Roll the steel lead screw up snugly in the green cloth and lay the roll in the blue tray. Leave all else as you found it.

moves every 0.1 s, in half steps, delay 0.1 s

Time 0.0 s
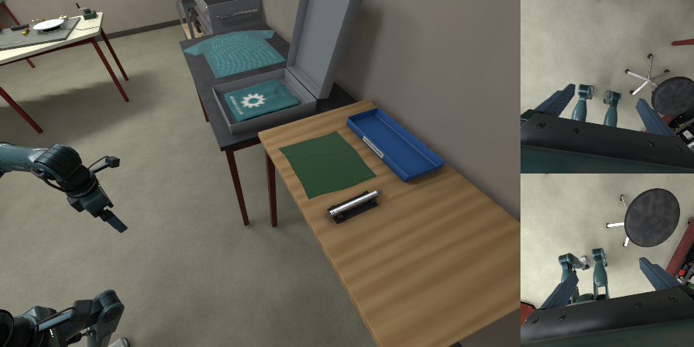C549 R406632259500600501570500428110e400583184 L389637336501600500570499429110e316596353

hold
B505501498
B517502495
B533504490
B545506486
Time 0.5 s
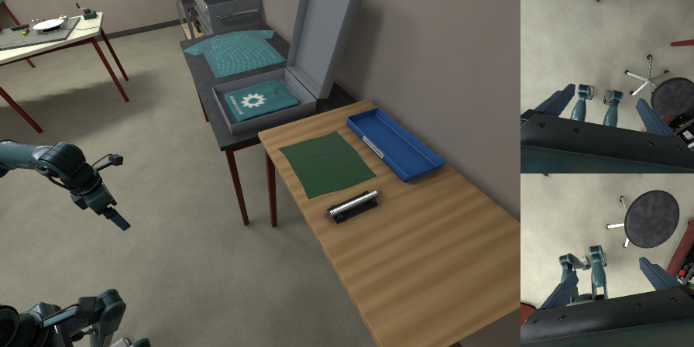C549 R409632262501600501569500427110e401583186 L392636338501600500569500428110e319596355

B551507484
B549506485
B540505487
B525503492
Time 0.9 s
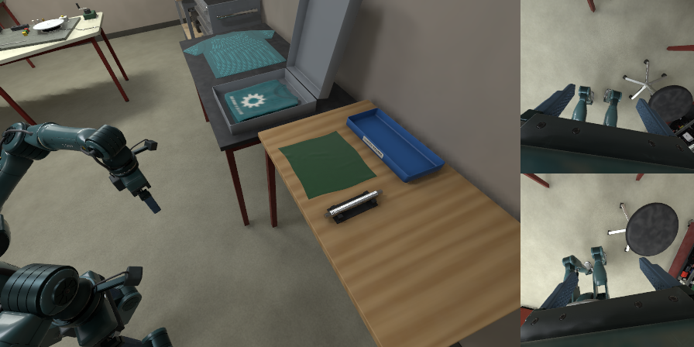C549 R423632274500600501565500424110e412583198 L410637352501600500566499425110e337596370

B509501497
B501500500
hold
B502500499
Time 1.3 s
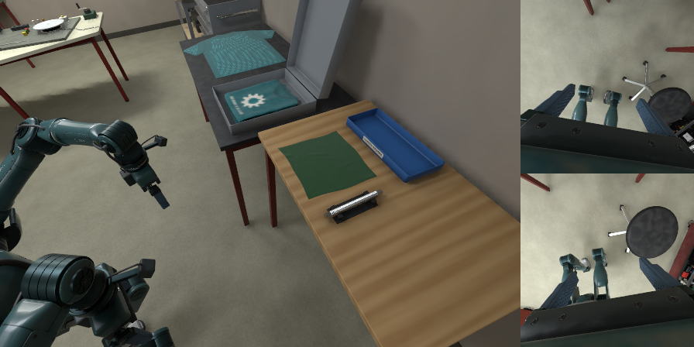C549 R426632276501600501565500424110e415583202 L414636353501600500565500424110e343596375

B504501498
B505501498
B506501498
B507501498
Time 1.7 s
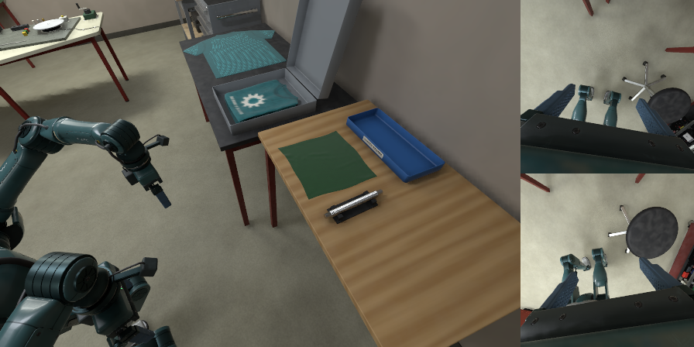C549 R427632277501600501564500423110e416583202 L415637354501600500565499424110e344596376

B507501498
B508501498
B509501497
B509501497
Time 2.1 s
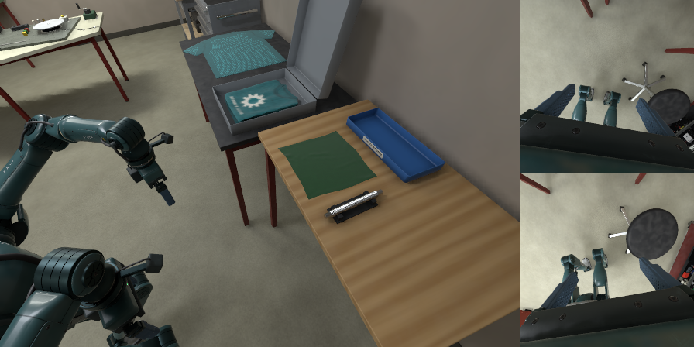C549 R429632279501600501564500423110e417583204 L418637356501600500564499423110e347596378

B509501497
B510502497
B510502497
B510501497
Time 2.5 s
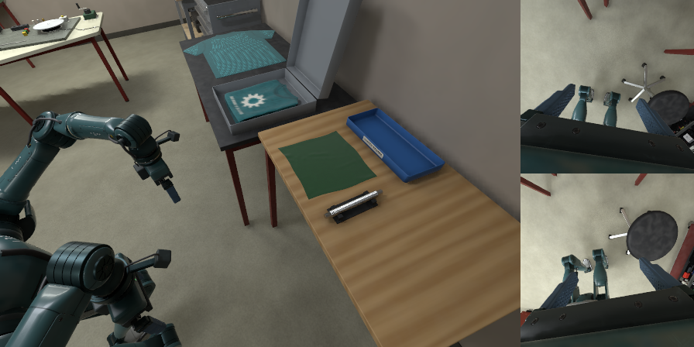C549 R432632281501600501563500422110e420583206 L422637359501600500563500423110e351596381

B510501497
B511501497
B511502497
B510502497
